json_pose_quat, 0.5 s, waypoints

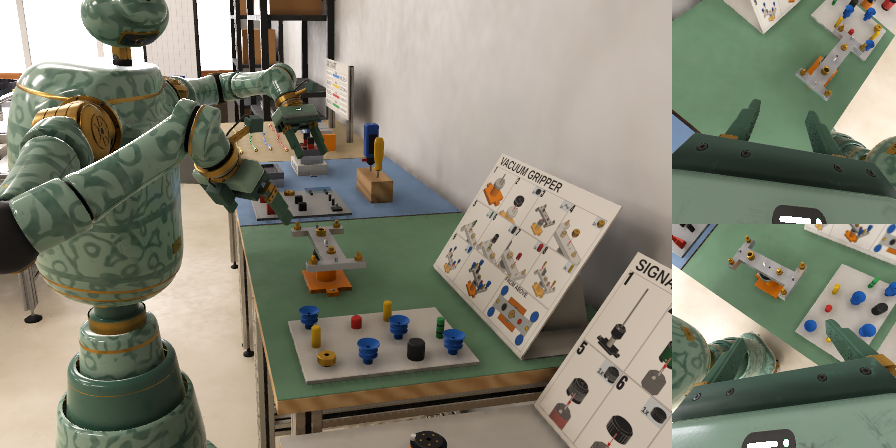R 381 -251 240, 31 57 -76, 87 -49 0, 110. L 425 259 238, 44 -46 -77, -72 -70 1, 64. Base. Camera 571 -1256 555, -5 95 -32, 100 6 0
{"right": {"position": [0.381, -0.251, 0.240], "rotation": [0.176, -0.810, -0.475, -0.297], "gripper": 0.110}, "left": {"position": [0.425, 0.259, 0.238], "rotation": [0.135, 0.867, -0.366, 0.309], "gripper": 0.064}, "base": [0.000, 0.000, 0.000]}

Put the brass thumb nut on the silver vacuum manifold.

{"right": {"position": [0.382, -0.251, 0.240], "rotation": [0.177, -0.809, -0.475, -0.297]}, "left": {"position": [0.425, 0.257, 0.239], "rotation": [0.136, 0.868, -0.364, 0.309]}, "base": [-0.035, -0.098, 0.206]}
